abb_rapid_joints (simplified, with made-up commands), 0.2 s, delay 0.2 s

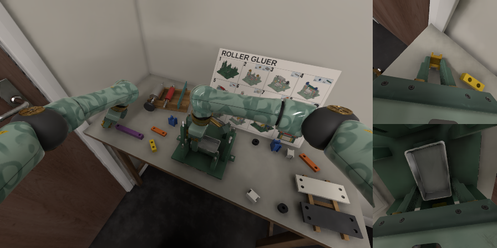R joints 81 16 -88 80 104 -100 32, 520 -50 38, 0 0 -100, -90 43 0, 73. L joints 82 17 -94 39 88 -109 -22, 626 349 23, -3 62 -79, 100 5 0, 22. Torso joints 284. Base. Head 0 49. Camera 167 0 536, 66 0 -75, 0 -100 0
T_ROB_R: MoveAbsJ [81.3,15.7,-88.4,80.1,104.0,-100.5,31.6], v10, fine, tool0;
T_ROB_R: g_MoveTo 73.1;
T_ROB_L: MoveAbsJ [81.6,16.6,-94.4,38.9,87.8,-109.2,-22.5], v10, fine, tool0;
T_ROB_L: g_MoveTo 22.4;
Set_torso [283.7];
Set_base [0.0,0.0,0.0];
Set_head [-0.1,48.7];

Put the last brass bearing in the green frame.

T_ROB_R: MoveAbsJ [84.9,16.9,-88.0,83.0,108.5,-103.6,34.2], v150, fine, tool0;
T_ROB_L: MoveAbsJ [83.6,21.4,-93.4,50.2,91.5,-115.6,-17.4], v300, fine, tool0;
T_ROB_L: g_MoveTo 0.0;
Set_base [0.0,-0.2,0.0];
